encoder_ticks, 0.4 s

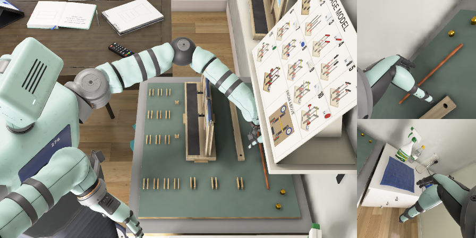R joints 135 59 -86 127 -123 98 -112, 430 -54 282, 0 0 -100, 100 0 0, 81, tips 13 -10 103, 18 89 104, 3 90 105. L joints 85 84 -89 78 100 -62 68, 589 493 58, -17 -11 -98, -83 -51 20, 58, tips 12 9 104, 13 -87 105, 5 -37 62. Torso joints 170. Base. Camera 746 -316 1106, -34 56 -76, 85 53 0
3586,2724,1065,3493,653,3159,775,81,13,-10,103,18,89,104,3,90,105,3019,3002,1031,2932,3181,1347,2826,58,12,9,104,13,-87,105,5,-37,62,170,0,0,2048

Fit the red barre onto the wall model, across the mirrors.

3586,2724,1065,3493,653,3159,775,81,13,-10,103,18,89,104,3,90,105,3011,3020,1027,2973,3137,1370,2861,31,13,-10,90,13,-68,91,5,-37,62,170,0,0,2048
